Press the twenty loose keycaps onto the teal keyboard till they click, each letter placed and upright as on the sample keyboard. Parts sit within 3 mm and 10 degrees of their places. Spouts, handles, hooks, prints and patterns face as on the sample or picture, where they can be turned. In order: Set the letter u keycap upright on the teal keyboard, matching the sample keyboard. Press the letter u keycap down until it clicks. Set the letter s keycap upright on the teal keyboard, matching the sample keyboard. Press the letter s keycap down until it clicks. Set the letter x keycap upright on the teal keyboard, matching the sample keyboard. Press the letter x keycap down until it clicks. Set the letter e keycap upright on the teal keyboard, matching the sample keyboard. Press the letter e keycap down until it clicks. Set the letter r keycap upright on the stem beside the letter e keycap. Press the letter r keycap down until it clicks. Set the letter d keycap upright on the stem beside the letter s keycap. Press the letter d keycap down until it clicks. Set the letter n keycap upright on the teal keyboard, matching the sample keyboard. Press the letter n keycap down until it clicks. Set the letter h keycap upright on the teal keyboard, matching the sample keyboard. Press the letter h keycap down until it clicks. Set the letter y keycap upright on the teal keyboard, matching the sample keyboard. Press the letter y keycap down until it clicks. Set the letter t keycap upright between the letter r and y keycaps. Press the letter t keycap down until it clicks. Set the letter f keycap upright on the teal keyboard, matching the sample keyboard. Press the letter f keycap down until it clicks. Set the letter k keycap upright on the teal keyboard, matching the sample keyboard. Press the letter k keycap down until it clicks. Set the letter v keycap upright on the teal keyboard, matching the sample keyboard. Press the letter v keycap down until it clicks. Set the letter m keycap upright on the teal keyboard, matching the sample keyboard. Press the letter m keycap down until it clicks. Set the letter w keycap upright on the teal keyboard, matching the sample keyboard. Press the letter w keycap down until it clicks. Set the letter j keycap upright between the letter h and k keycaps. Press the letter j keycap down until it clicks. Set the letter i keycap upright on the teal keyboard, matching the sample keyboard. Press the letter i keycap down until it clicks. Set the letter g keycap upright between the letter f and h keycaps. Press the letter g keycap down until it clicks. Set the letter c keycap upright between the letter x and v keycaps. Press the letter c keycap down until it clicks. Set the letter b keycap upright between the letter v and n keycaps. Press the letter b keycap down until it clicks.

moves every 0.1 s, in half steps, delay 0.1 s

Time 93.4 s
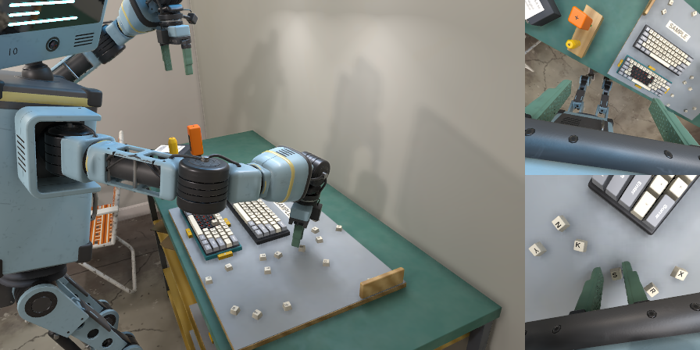C525 R514654464484599504532501595028e466582415 L434553546500600499565499424110e372532576

R502504499
R504516500502500499500
R509526500504498498500
R506520499
hold
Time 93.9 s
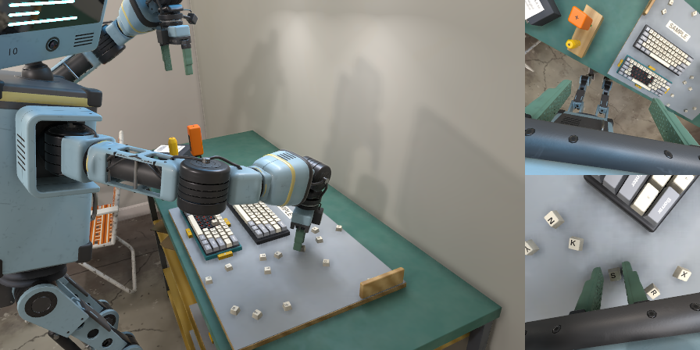C525 R516657464485599505531500595028e466583415 L434553546500600499565499424110e372532576

hold
hold
R500500500500500500482
hold
R501498502
hold
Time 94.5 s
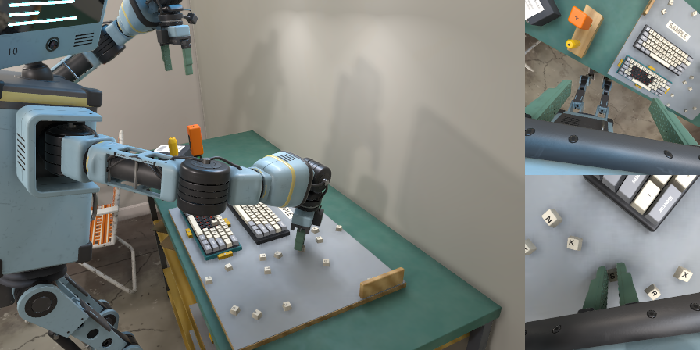C525 R516658464485599505531500595014e466583416 L434553546500600499565499424110e372532576

R498498501500502500500
R486494508500514500496
R470486520500528500504
R447472537499548498500
R431464551499566498500
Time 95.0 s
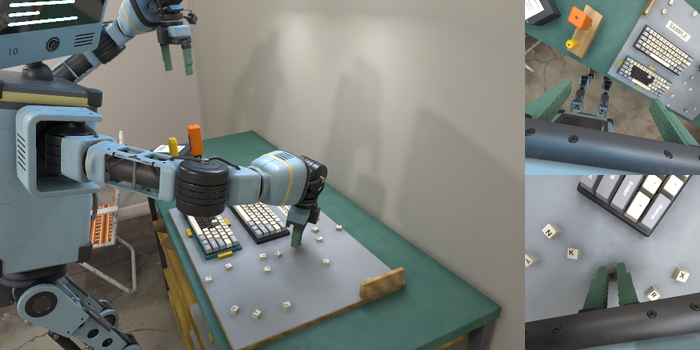C525 R511655467486599508545500589014e464582412 L434553546500600499565499424110e372532576

R423464554500572500500e488480473
R425466553501572502500
R425468553501574502500
R426474551498574501500
R428478550498572501500
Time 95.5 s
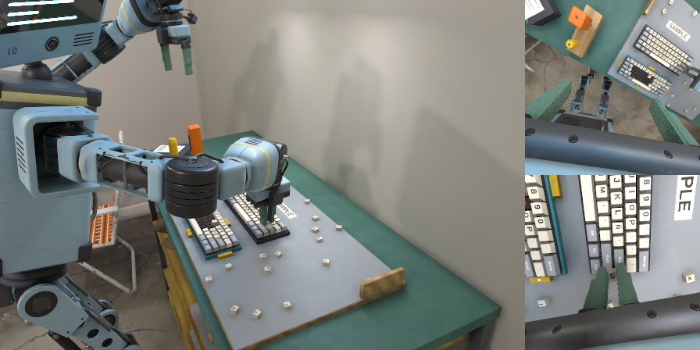C525 R491646483494599515591499541014e462579407 L434553546500600499565499424110e372532576

R427482552500572500500
R428490550501572502500
R430496549501572502500
R432498548502572499500e519502542
R431502546502572499500
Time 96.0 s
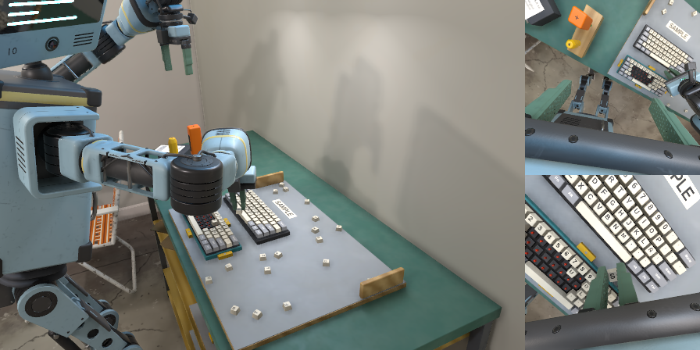C525 R473642495502599515599500483014e464580411 L434553546500600499565499424110e372532576

R430508545501570502500e521522561
R428512545501570502500e519546571
R426520546502572499500
R426526546502572499500
R441526535503558501500
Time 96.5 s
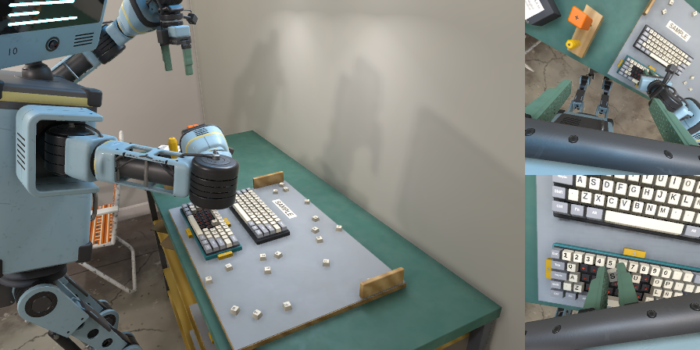C525 R452646510512599510562501421014e471590434 L434553546500600499565500424110e372532576

R460520524503540501500
R481510511500520500500
hold
R500500500500502500500
hold
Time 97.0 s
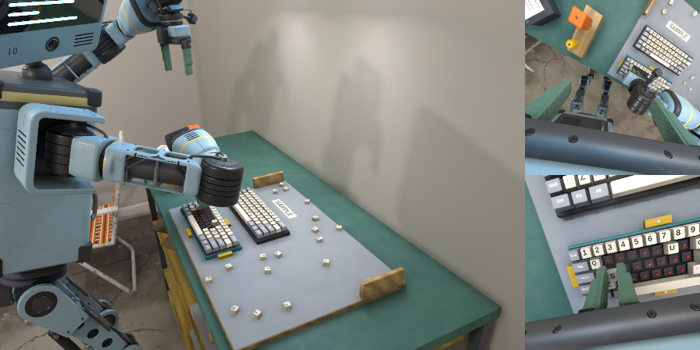C525 R444649514514599507540501408014e471594442 L434553546500600499565499424110e372532576

hold
R500508500500498500500
R500514500
R500516500500498500500
R499512503
